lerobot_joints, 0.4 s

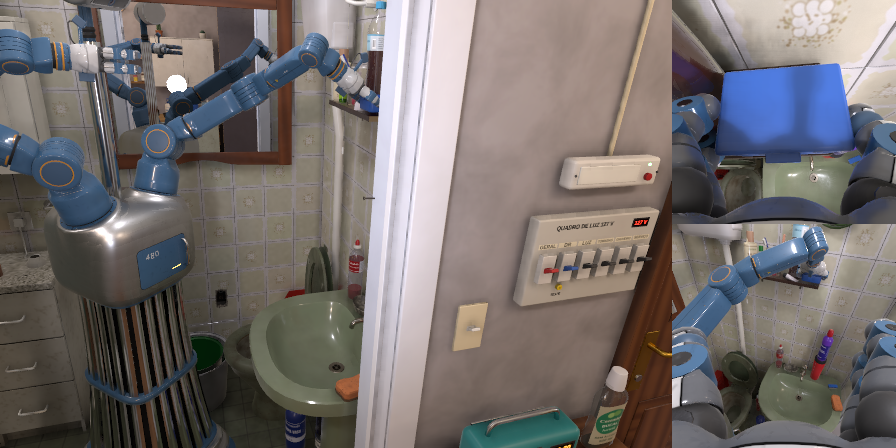R joints -48 -49 -18 133 29 35 31, 243 -96 1651, 47 88 -7, 88 -46 4, 115, tips 0 -72 116, 15 70 117, -15 70 117. L joints 28 48 77 53 63 -86 -36, 664 402 1566, 55 60 -58, 71 -70 -5, 91, tips 0 56 116, 15 -57 117, -15 -57 117. Torso joints 453. Camera 1213 -850 1701, -43 83 -37, 88 47 4
{"right_j1.pos": -48.4, "right_j2.pos": -48.8, "right_j3.pos": -18.4, "right_j4.pos": 133.2, "right_j5.pos": 28.7, "right_j6.pos": 35.3, "right_j7.pos": 31.4, "right_grip.pos": 100, "right_thumb_x.pos": 0.0, "right_thumb_y.pos": -71.6, "right_thumb_z.pos": 115.8, "right_index_x.pos": 15.3, "right_index_y.pos": 70.4, "right_index_z.pos": 117.4, "right_middle_x.pos": -15.3, "right_middle_y.pos": 70.4, "right_middle_z.pos": 117.4, "left_j1.pos": 28.0, "left_j2.pos": 48.4, "left_j3.pos": 77.4, "left_j4.pos": 53.0, "left_j5.pos": 62.7, "left_j6.pos": -86.2, "left_j7.pos": -35.9, "left_grip.pos": 79, "left_thumb_x.pos": 0.0, "left_thumb_y.pos": 56.5, "left_thumb_z.pos": 116.2, "left_index_x.pos": 15.3, "left_index_y.pos": -57.0, "left_index_z.pos": 117.4, "left_middle_x.pos": -15.3, "left_middle_y.pos": -56.6, "left_middle_z.pos": 117.4, "t1.pos": 453.4}

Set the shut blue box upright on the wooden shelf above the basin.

{"right_j1.pos": -48.5, "right_j2.pos": -48.8, "right_j3.pos": -18.4, "right_j4.pos": 133.2, "right_j5.pos": 28.7, "right_j6.pos": 35.3, "right_j7.pos": 31.4, "right_grip.pos": 100, "right_thumb_x.pos": 0.0, "right_thumb_y.pos": -71.6, "right_thumb_z.pos": 115.8, "right_index_x.pos": 15.3, "right_index_y.pos": 70.4, "right_index_z.pos": 117.4, "right_middle_x.pos": -15.3, "right_middle_y.pos": 70.4, "right_middle_z.pos": 117.4, "left_j1.pos": 28.9, "left_j2.pos": 48.7, "left_j3.pos": 77.2, "left_j4.pos": 53.8, "left_j5.pos": 62.4, "left_j6.pos": -85.4, "left_j7.pos": -35.2, "left_grip.pos": 66, "left_thumb_x.pos": 0.0, "left_thumb_y.pos": 46.6, "left_thumb_z.pos": 117.2, "left_index_x.pos": 14.4, "left_index_y.pos": -48.0, "left_index_z.pos": 118.0, "left_middle_x.pos": -13.7, "left_middle_y.pos": -46.5, "left_middle_z.pos": 118.3, "t1.pos": 453.5}
